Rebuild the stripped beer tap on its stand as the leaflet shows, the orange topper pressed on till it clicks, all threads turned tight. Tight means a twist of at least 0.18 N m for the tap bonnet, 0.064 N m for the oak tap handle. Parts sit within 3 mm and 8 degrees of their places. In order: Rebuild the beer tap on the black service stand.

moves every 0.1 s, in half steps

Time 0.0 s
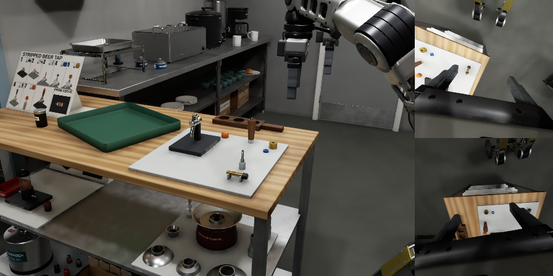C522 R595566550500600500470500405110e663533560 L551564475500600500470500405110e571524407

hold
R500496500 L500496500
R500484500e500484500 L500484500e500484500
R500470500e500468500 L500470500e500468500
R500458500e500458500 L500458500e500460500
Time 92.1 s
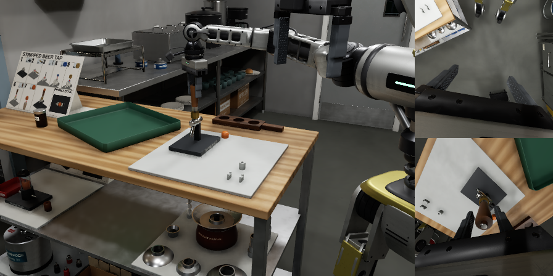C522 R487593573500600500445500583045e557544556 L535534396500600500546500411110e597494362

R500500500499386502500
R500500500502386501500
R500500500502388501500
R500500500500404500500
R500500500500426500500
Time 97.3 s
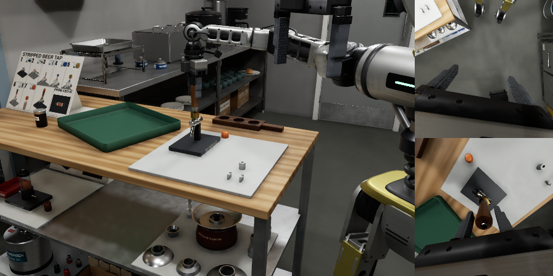C522 R487593573500600500554500416045e557544556 L535534396500600500546500411110e597493362

R500502500500388500500
R500500500500388500500
R502498501500388500500
R500500500500388500500
R500500500502388501500
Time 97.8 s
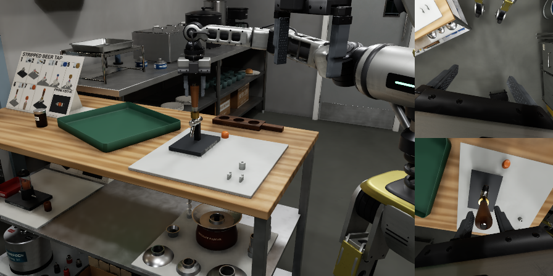C522 R487593573500600500600500507045e557544556 L535534396500600500546500411110e597493362

R500500500500386503500
R500500500500386500500
R500500500500388500500e497508500
R500500500500388500500
R500500500500388500500
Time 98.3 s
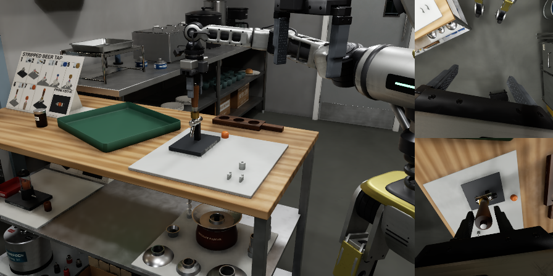C522 R487593573500600500542500591045e557544556 L535534396500600500546500411110e597494362

R500500500500386500500
R500500500500386500500
R500500500500388500500
R500500500500388500500
R500500500500388500500
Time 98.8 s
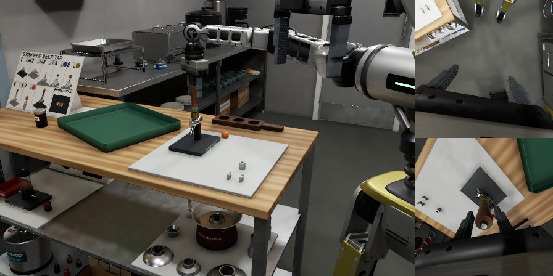C522 R487593573501600500440500580045e557544556 L535534396500600500546500411110e597494362

R500500500499388502500
R500500500499386502500
R500500500502390501500
R500500500502406501500e500506503
R500500500500428500500
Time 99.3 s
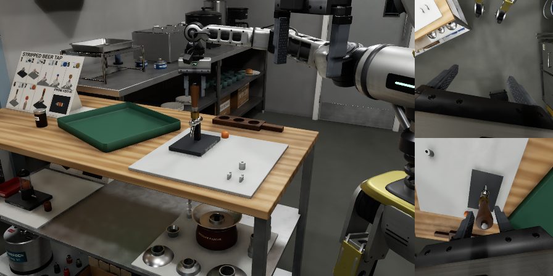C522 R487593573499600500400499496045e558544556 L535534396500600500546500411110e597494362

R498500499500458500500
R500500500
hold
hold
R500500500500500500482
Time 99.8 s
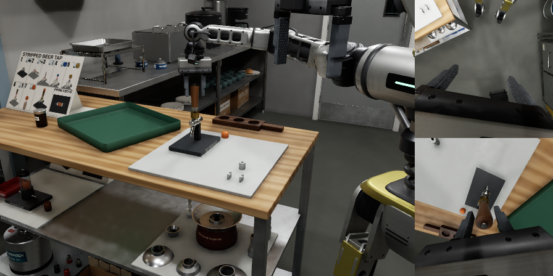C522 R487593573500600500401500484044e558544556 L535534396500600500546500411110e597494362

hold
hold
hold
R500500500500506500495
R500500500500530500500
R500500500498558499500
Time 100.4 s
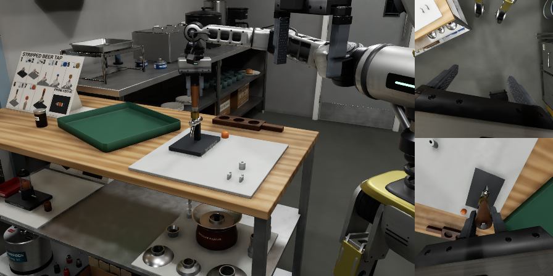C522 R487593573500600500400500493031e557544556 L535534396500600500546500411110e597494362

R500500500498584499500
R500502500500600500500
R500500500500608500500
R500502500500612500500
R500502500500612500500
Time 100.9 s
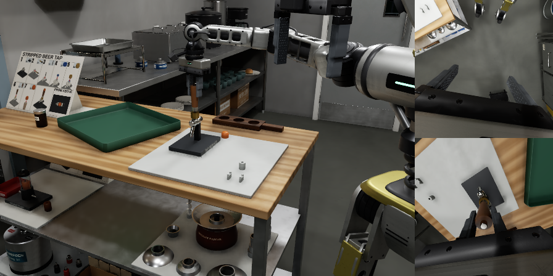C522 R487593573500600500435500576031e557544556 L535534396500600500546500411110e597494362

R500502500500610500500
R500502500500610500500e499506502
R500502500498612499500
R500502500498612499500
R500502500500610500500
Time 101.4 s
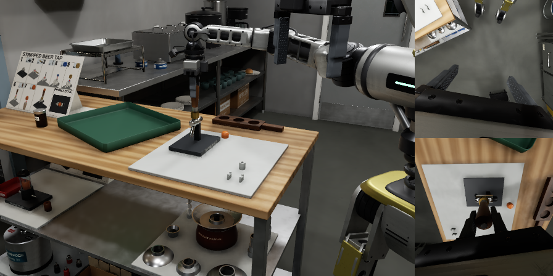C522 R487593573500600500524500597031e557544556 L535534396500600500546500411110e597494362

R500502500500610500500
R500502500500612500500
R500502500500612500500
R499502502498610499500
R499502502498610499500
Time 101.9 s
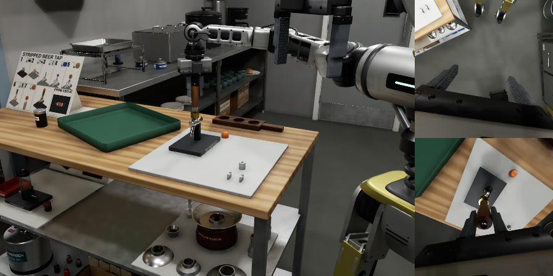C522 R487593573500600500596500527031e557544556 L535534396500600500546500411110e597494362

R500502500500612500500e499504502
R500502500500612500500
R500502500500612500500
R500500500498612499500
R500500500498608499500
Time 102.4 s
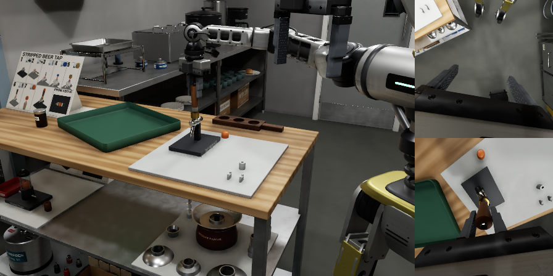C522 R487593573500600500564500423032e557544556 L535534396500600500546500411110e597494362

R500500500500594500500
R500500500500572500500
R500500500500534500500
R500500500500500500500
R500500500500484500500
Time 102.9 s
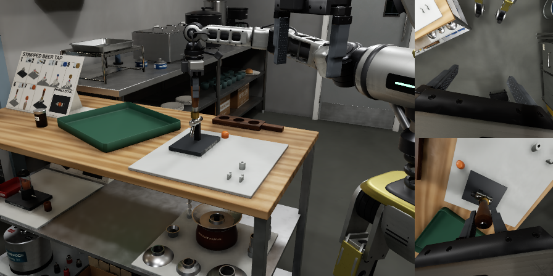C522 R487593573500600500520500402030e557543556 L535534396500600500546500411110e597494362

R500500500500484500500
R500500500500490500500
hold
hold
hold
hold
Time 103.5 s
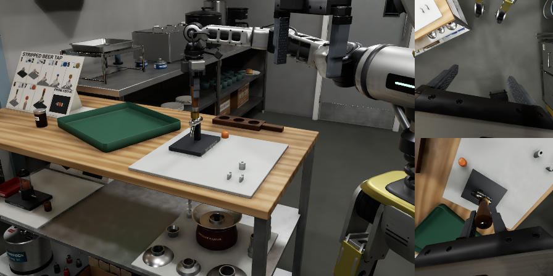C522 R487593573500600500528500404030e557544556 L535534396500600500546500411110e597494362

hold
hold
hold
R500500500500500500523
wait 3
R500496500
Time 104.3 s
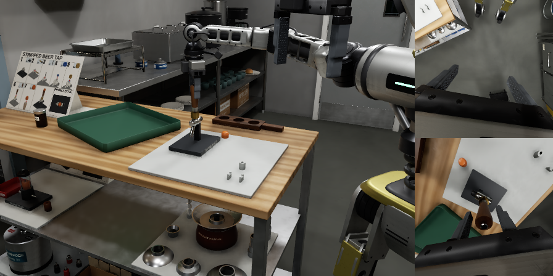C522 R487593573500600500528500404053e557544556 L535534396500600500546500411110e597494362

R500478500
R502458501
R503436503
R508428506500498500500
R521450515e503502503
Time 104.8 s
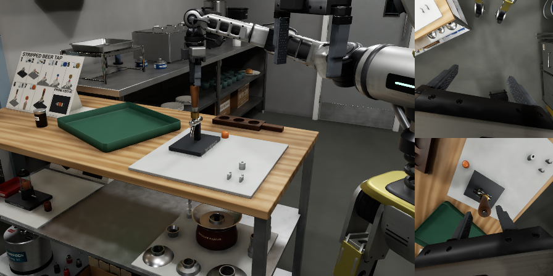C522 R488580573500600499528500404053e555544555 L535534396500600500546500411110e597494362

R532486524e525494511
R540528530e546484517
R547562534500498500500e560482519
R550582537
R549590535500498500500
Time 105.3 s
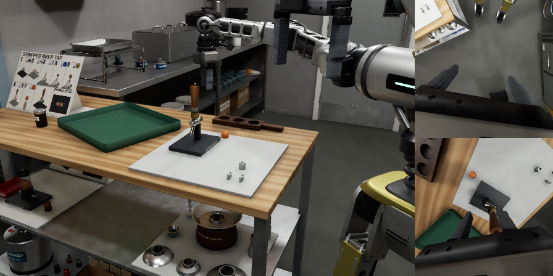C522 R499590582500600500529500404053e567541559 L535534396500600500546500411110e597494362

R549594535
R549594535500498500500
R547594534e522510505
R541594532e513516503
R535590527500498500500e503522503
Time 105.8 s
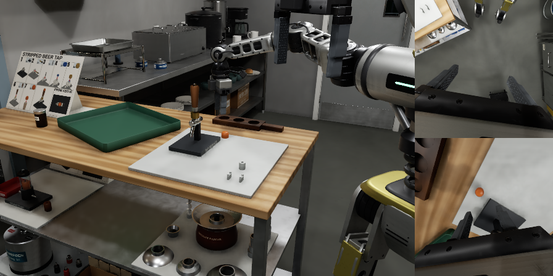C522 R512616591500600500531499405053e574542561 L535534396500600500546500411110e597494362

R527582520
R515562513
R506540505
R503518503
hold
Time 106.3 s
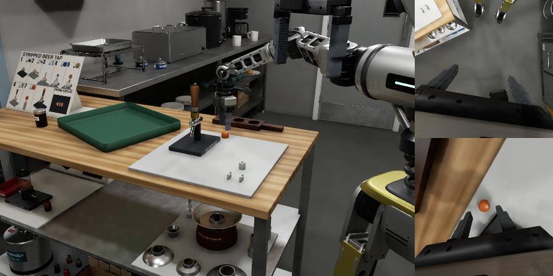C522 R516631594500600499532499405053e572546561 L535534396500600500546500411110e597494362

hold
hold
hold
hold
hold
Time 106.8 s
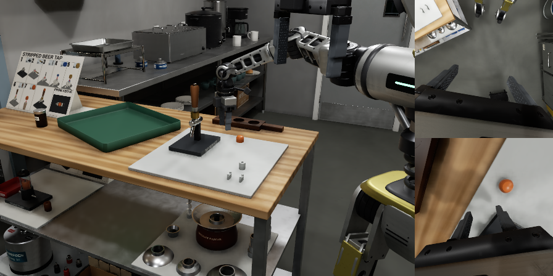C522 R516631594500600499532499405053e572546561 L535534396500600500546500411110e597494362

hold
hold
R517496486
R536490470
R553486458
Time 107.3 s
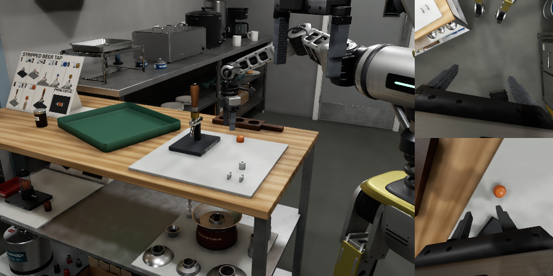C522 R521629590500600500532500405053e577543561 L535534396500600500546500411110e597494362

R559488451e570468501
R545502462500500500500e551480498
R526516478e521496499
R511516491
hold
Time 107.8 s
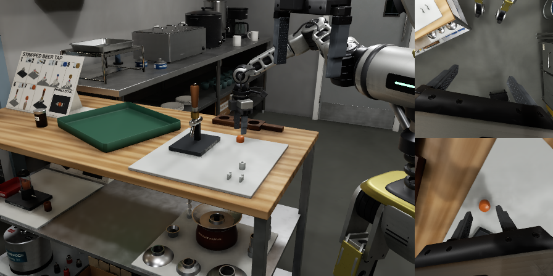C522 R530631583500600500532500405053e588539561 L535534396500600500546500411110e597494362

hold
hold
hold
R501514498
R503526497
R501532498
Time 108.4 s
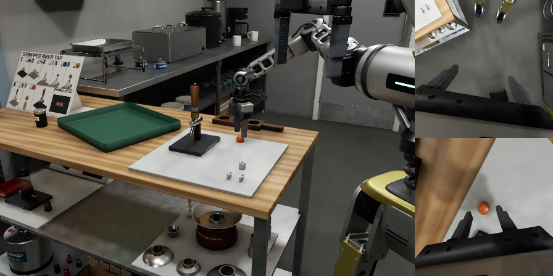C522 R530635583500600500532500405053e587540562 L535534396500600500546500411110e597494362

R501534498
R501530498
R500522500
R500510500502498501500
R500502500
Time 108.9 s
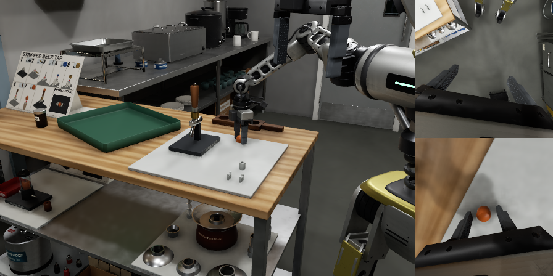C522 R530640583500600500532500405053e584542562 L535534396500600500546500411110e597494362

R500500500500500500500
hold
R500500500
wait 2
R500500500500500500460
R500500500500500500460
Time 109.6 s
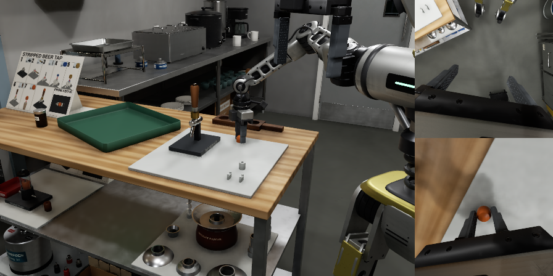C522 R530640583500600500532500405029e584542562 L535534396500600500546500411110e597494362

R500500500500500500467
hold
R500488500
R500470500e516494500
R498444499500498500500e525482498
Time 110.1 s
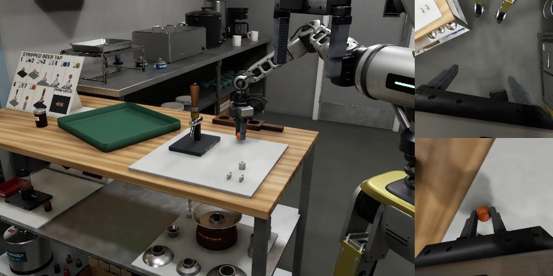C522 R530636583500600500532500405029e585541562 L535534396500600500546500411110e597494362

R491416498500494500500e527474496
R484400497500492500500e524468494
R472394493500490500500e509474495
R458396491498488499500e493482496
R445400488498488499500e473486498
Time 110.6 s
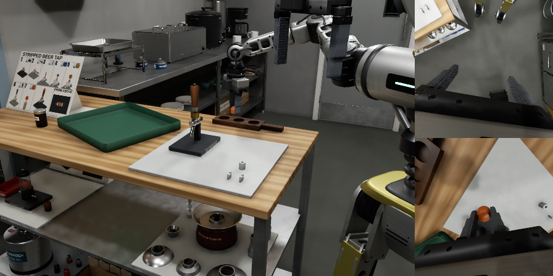C522 R523608581500600500541500409029e590534560 L535534396500600500546500411110e597494362

R435406485500488500500e459492499
R426412483500486500500e446500499
R419418482500486500500e432508498
R419420482500488500500
R419422482500490500500
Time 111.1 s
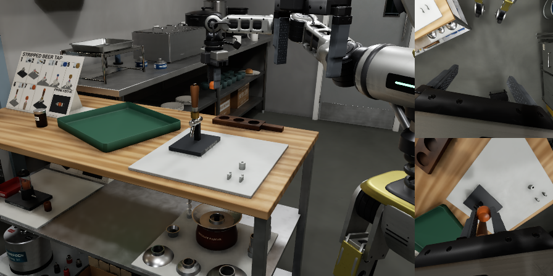C522 R502584576500600500551500414029e574534559 L535534396500600500546500411110e597494362

R420428483500492500500
R429448482500492500500e409546478
R442478485
R461502491500498500500
R483520496
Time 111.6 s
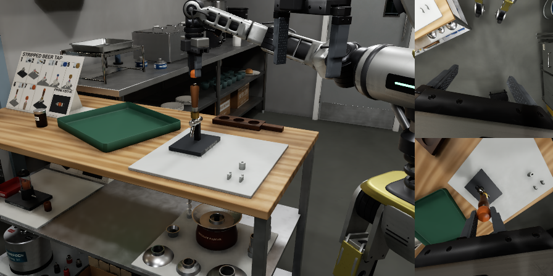C522 R487576572500600500555500417029e553544554 L535534396500600500546500411110e597494362

R496522499
R497512500
R498504499
hold
R500500500
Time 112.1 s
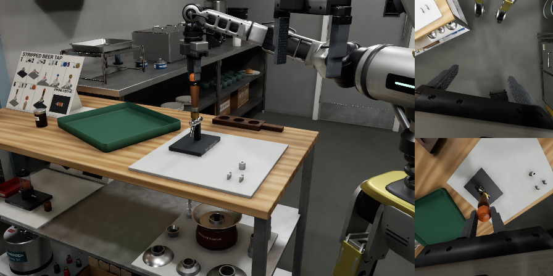C522 R487578572500600500555500417029e554543554 L535534396500600500546500411110e597494362

hold
hold
R502508501
R502516501
R502518501
R502518501
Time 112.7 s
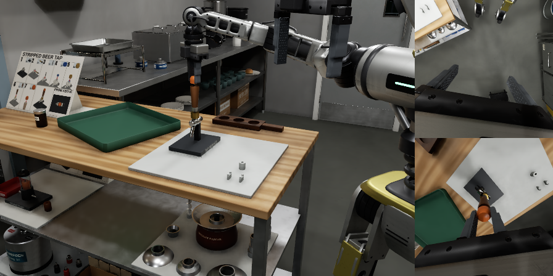C522 R487581573500600500555500417029e555542555 L535534396500600500546500411110e597494362

R500518500
R500516500
R500514500
R500520500
R499520502498498499500
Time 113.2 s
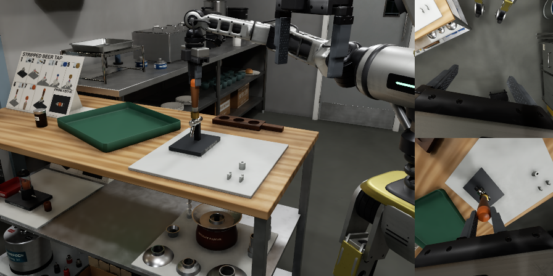C522 R488583573499600500555501416029e557541555 L535534395500600500546500411110e597494362

R497518500
R497510500500492497500
R497504500500486497500
R497496500498484499500
R499492502500484500500
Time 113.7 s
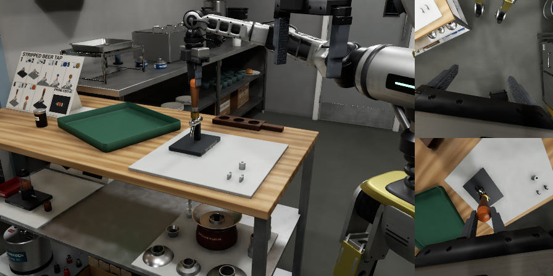C522 R487583573500600500562500421029e556542555 L535534396500600500546500411110e597494362

R500490500
hold
hold
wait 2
R501492498500500500525
hold
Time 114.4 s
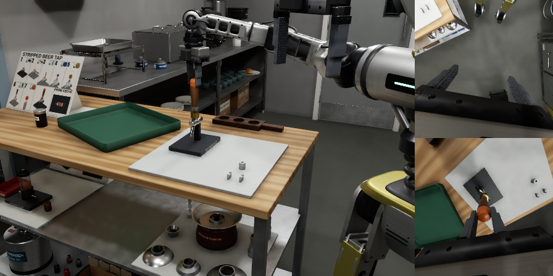C522 R487582573500600500565499424040e555542555 L535534396500600500546500411110e597494362

hold
hold
R499494502
R500476500
R505458494
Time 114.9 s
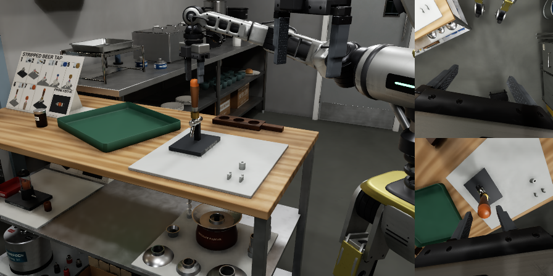C522 R487579573500600500565500424054e554543554 L535534396500600500546500411110e597494362

R516444484
R534444471502500501500e541462513
R555460452e583430519
R570476441e595422514
R570486438e586434504
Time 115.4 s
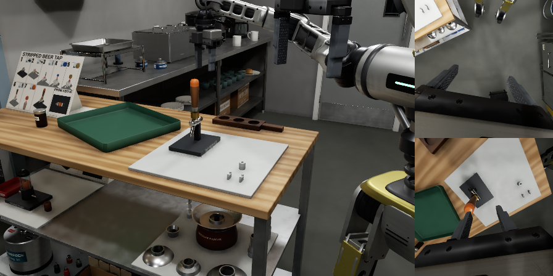C522 R499567563499600501565501424054e568531557 L535534396500600500546500411110e597494362

R556490448e568450497
R541494464e544472497
R522496480e524488499
R509500492
hold
